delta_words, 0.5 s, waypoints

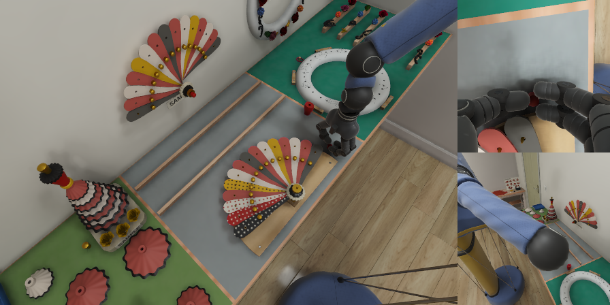R 314 812 494, 0 100 1, 58 1 -82, 5, tips 0 -17 159, 15 9 159, -15 14 161. Base. Camera 1590, -6 86 51, 100 8 0

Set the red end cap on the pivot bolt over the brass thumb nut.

R left 6 up 90 near 8 tipaway 0 close 5t500502499i500500500m500496498
